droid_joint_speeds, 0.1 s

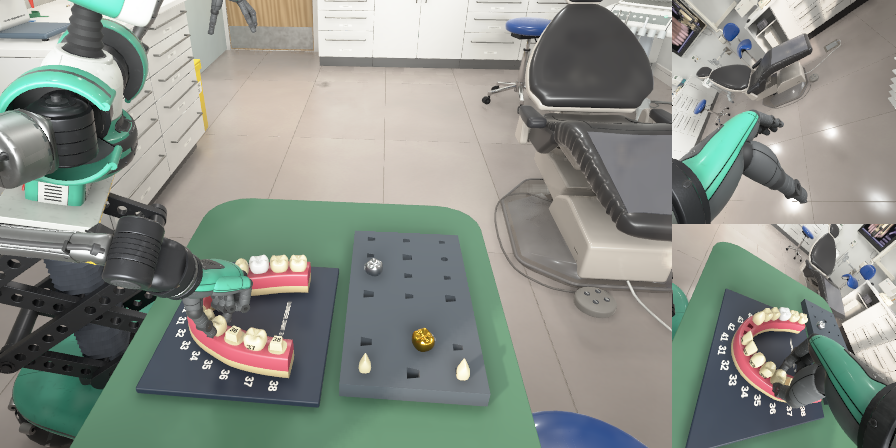R joints 101 127 -87 109 128 -70 -70, 315 -516 73, 1 0 -100, 71 70 0, 8, tips 14 30 124, 15 61 125, 7 45 63, -10 43 56, -22 42 51. L joints 9 76 60 118 87 -105 16, 407 436 277, 0 0 -100, -100 0 0, 96, tips 15 12 123, 21 -106 124, 4 -106 125, -13 -107 122, -28 -104 102. Torso joints 112. Base. Camera 366 -1063 584, 18 82 -55, 97 -22 -1

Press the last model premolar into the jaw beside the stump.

[-0.01, 0.04, 0.14, 0.03, 0.02, -0.10, 0.08, 1.00, 0.000, 0.000, 0.000, 0.000, 0.000, 0.000, 0.000, 0.000, 0.000, 0.000, 0.000, 0.000, 0.000, 0.000, 0.000, 0.00, -0.03, 0.02, 0.00, -0.01, -0.02, -0.02, 0.00, 0.000, 0.000, 0.000, 0.000, 0.000, 0.000, 0.000, 0.000, 0.000, 0.000, 0.000, 0.000, 0.000, 0.000, 0.000, 0.001, 0.000, 0.000, 0.00]
